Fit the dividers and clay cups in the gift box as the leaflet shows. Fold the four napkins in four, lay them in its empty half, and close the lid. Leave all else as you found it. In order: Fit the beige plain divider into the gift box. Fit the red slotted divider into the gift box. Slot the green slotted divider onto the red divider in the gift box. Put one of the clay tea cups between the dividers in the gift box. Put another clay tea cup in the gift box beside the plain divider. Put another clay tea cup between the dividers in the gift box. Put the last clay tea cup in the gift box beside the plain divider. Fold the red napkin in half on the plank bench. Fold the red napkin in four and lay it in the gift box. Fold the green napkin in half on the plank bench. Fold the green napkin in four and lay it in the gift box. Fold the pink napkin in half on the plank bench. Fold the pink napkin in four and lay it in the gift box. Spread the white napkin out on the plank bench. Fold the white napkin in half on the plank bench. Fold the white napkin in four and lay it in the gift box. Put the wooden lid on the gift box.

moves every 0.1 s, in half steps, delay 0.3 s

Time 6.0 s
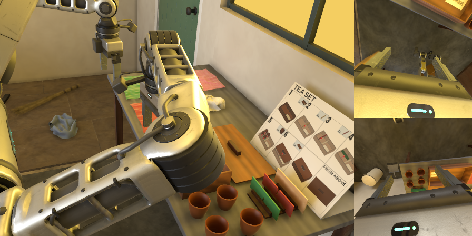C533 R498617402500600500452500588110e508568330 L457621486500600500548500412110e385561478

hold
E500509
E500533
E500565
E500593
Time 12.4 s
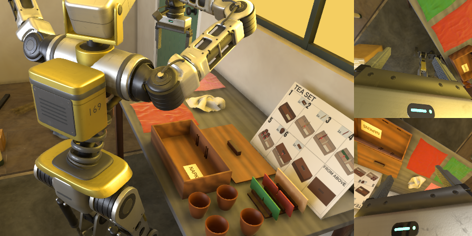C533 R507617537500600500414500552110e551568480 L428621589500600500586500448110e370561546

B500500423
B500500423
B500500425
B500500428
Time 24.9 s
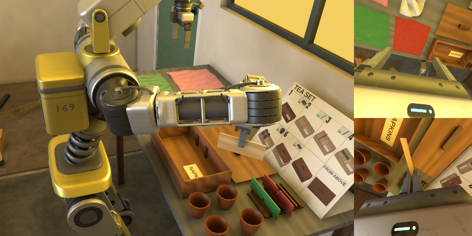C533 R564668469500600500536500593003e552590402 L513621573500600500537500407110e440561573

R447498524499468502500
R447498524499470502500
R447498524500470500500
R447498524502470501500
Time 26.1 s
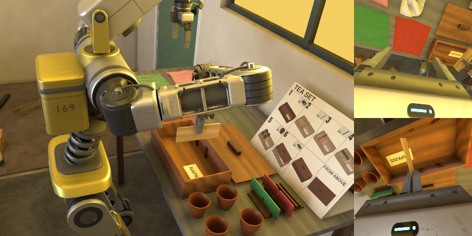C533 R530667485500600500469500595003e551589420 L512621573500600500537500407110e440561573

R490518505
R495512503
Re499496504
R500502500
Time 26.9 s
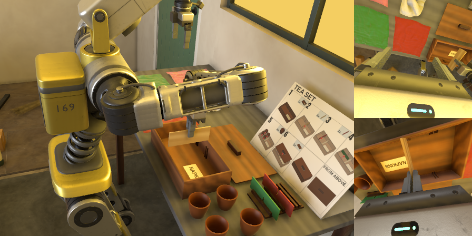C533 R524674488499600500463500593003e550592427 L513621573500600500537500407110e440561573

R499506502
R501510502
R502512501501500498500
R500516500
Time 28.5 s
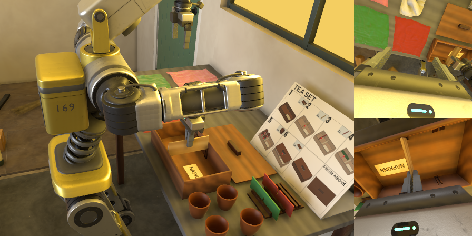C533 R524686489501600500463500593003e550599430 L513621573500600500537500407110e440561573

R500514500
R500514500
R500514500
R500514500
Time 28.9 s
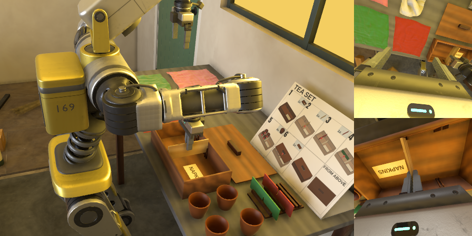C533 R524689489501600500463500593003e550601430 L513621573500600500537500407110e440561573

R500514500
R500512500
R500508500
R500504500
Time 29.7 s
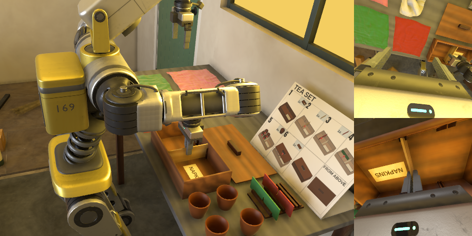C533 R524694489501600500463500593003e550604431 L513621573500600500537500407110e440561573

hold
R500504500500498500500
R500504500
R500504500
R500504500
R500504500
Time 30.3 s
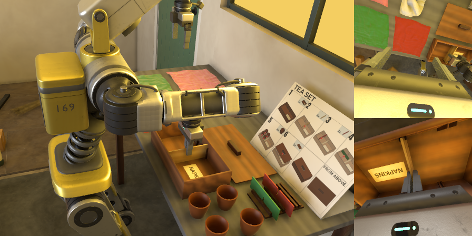C533 R524695489501600500463500593003e550604431 L513621573500600500537500407110e440561573

R500504500
hold
hold
R501504498500500500521
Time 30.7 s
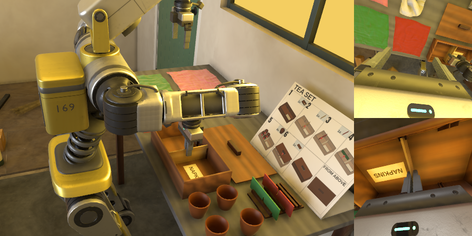C533 R524696489501600500463500593003e550605431 L512621573500600500537500407110e440561573

hold
hold
hold
hold
hold
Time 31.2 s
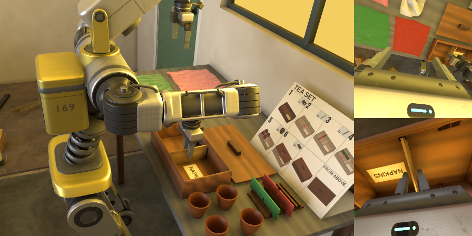C533 R524696488501600500463500593024e550605431 L512621573500600500537500407110e440561573

R499494502
R499484502
R500472500
R500462500
R500452500
R500446500
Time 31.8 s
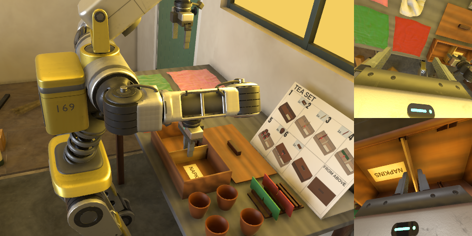C533 R524694489501600500463500593024e550604431 L513621573500600500537500407110e440561573

R505448497500504500500e498462491
R512456493500508500500
R520468487498514499500
R530478482500520500500
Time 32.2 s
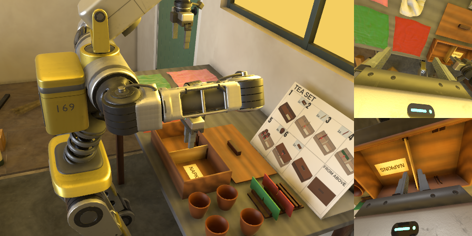C533 R524683489501600501463500593024e550598429 L512621573500600500537500407110e440561573

R538488477500524500500
R543496475500528500500
R546500471500530500500
R548498472500532500500
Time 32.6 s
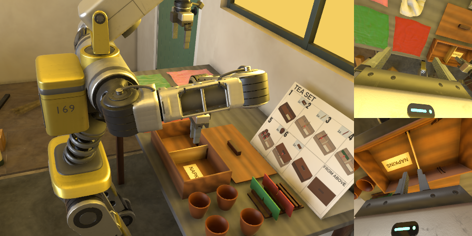C533 R530677485501600500475500597024e551593424 L512621573500600500537500407110e440562573

R548498472500532500500
R546498471500530500500
R546498471500530500500
R546498471500530500500
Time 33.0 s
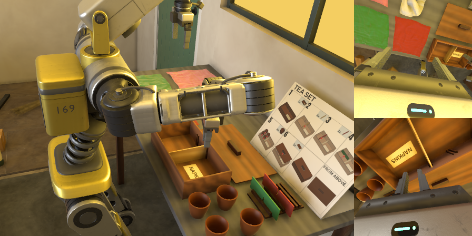C533 R541676479501600500501500600024e552592413 L513621573500600500537500407110e440562573

R546498471500530500500
R548498472500530500500
R548500472498532499500
R546500471498532499500
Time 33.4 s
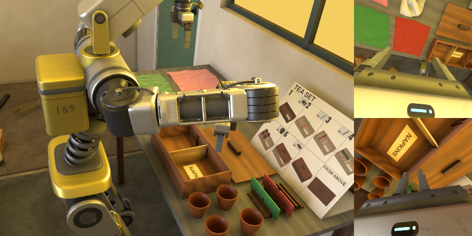C533 R550676473501600500521500598024e552592407 L513621573500600500537500407110e440562573

R545498473500530500500e498494479
R546498471500530500500
R547498474500530500500
R546500471500530500500
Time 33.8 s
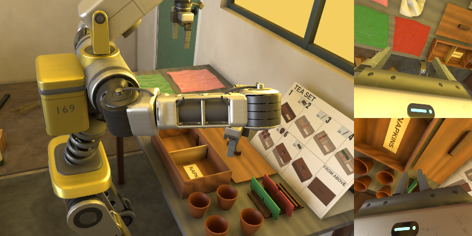C533 R560675467500600499543500590024e552593402 L513621573500600500537500407110e440562573

R546498471500530500500
R546498471500530500500
R545498473500530500500
R545498473500530500500
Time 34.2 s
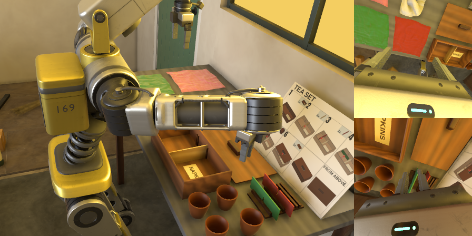C533 R570675461500600500563500578024e552593397 L513621573500600500537500407110e440562573

R546498471501530498500
R546498471501530498500
R545500473500530500500
R543502475500528500500
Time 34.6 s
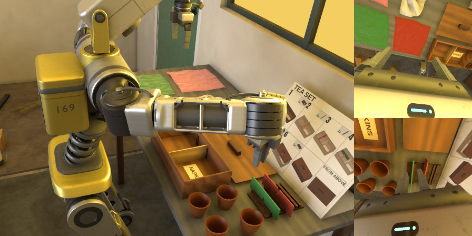C533 R580675455500600500579500561024e551594394 L513621573500600500537500407110e440562573

R538510477500524500500
R533518480500518500500
R525530486498510499500
R519536491498504499500
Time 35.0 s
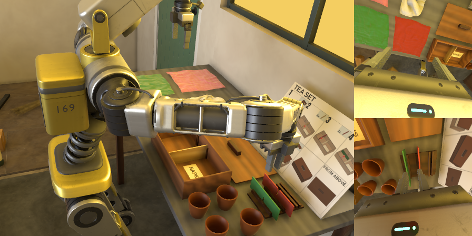C533 R590675449500600500591500542024e551595393 L513621573500600500537500407110e440562573

R514538494501502498500
R510534495
R505524495500500500500
R505516497
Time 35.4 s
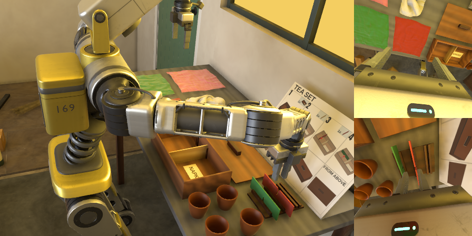C533 R595683446500600500593500535024e552601395 L513621573500600500537500407110e440562573

hold
hold
hold
R500504500
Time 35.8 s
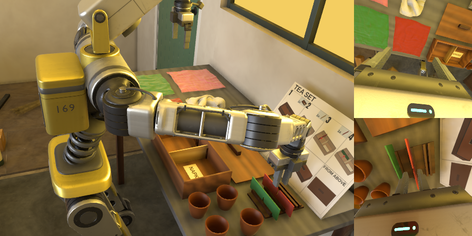C533 R597687445500600499594500535024e552603396 L513621573500600500537500407110e440562573

R500510500
R498516499
R498522499e502508507
R500530500e500510508
R502532501e501516511
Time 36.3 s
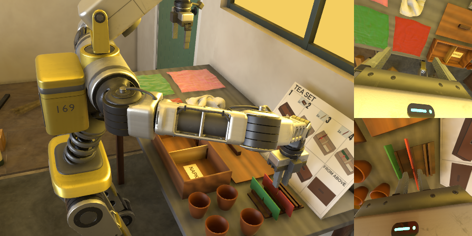C533 R596687445500600500594500535024e552603396 L513621573500600500537500407110e440562573

R500530500e498514506
R498526499
R499518502
R499514502502498501500
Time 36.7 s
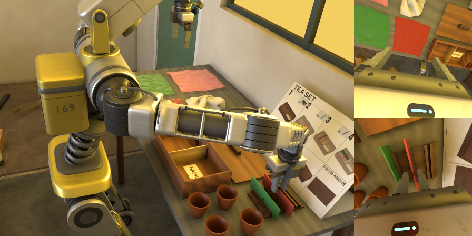C533 R596693445500600500594500535024e552606398 L513620573500600500537500407110e440562573

hold
hold
hold
R500500500500500500493
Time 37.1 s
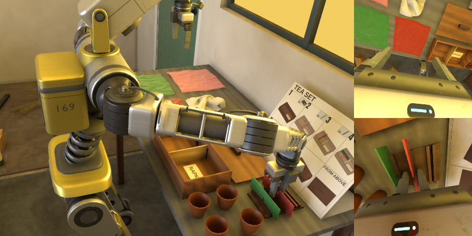C533 R596698445500600500593500536024e552609399 L513621573500600500537500407110e440561573

hold
R501500498500500500493
hold
R500500500500500500495
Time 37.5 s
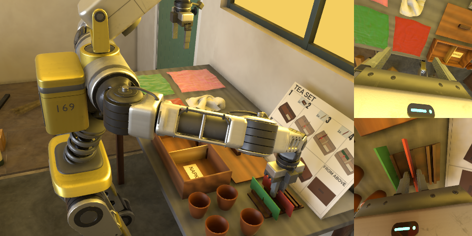C533 R596698445500600500593500536017e552609399 L513621573500600500537500407110e440561573

hold
R499500502500500500497
hold
hold
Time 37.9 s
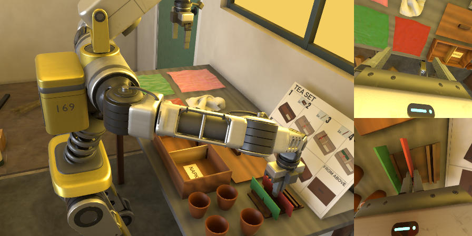C533 R596698445500600500593500536006e552609399 L513621573500600500537500407110e440561573

hold
hold
R500500500500500500504
hold
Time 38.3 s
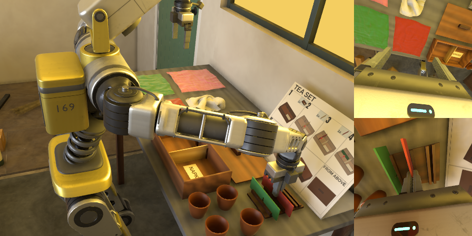C533 R596698445500600500593500536004e552609399 L513621573500600500537500407110e440561573

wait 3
R500496500
R501490498
R501482498
R500476500
R500470500
R500464500
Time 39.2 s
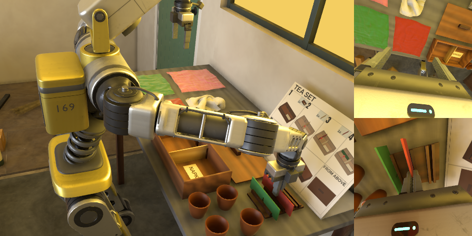C533 R596697445500600500593500536004e552608399 L513621573500600500537500407110e440561573

R498456499
R495452503
R493446504
R490442505
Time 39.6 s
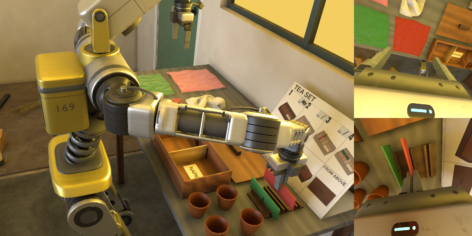C533 R596689445500600500593500536004e552605397 L513621573500600500537500407110e440561573

R485444510500496500500
R477452516500490500500
R468466524500484500500e498474501
R460478530500478500500
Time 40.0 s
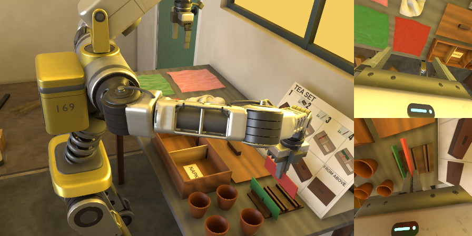C533 R594677446500600500593500537004e552598393 L513621573500600500537500407110e440561573

R454490537500474500500
R451498540500470500500
R451500542499468502500
R451500542499468502500
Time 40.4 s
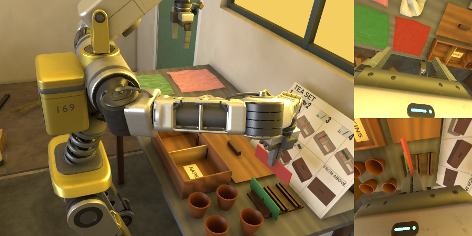C533 R587671452501600501587499549004e551593393 L512621573500600500537500407110e440562573

R449500540500470500500
R449502540500470500500
R449500540500470500500
R449500540500468500500e502492530
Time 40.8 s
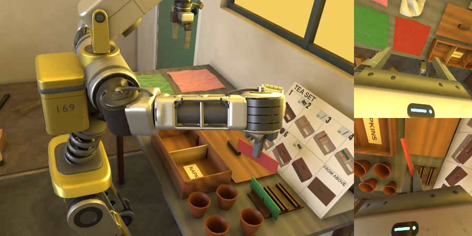C533 R574671462500600500571500570004e552592397 L513621573500600500537500407110e440561573

R451500540500468500500e501490534
R451500542500470500500
R449500541500470500500
R449500540500468500500
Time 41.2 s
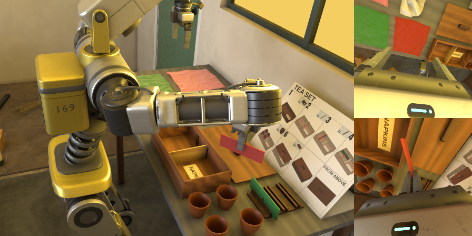C533 R565670469500600500555500584004e552591402 L513621573500600500537500407110e440561573

R449500540500468500500
R451500540500470500500
R451500540500470500500
R449500540500470500500
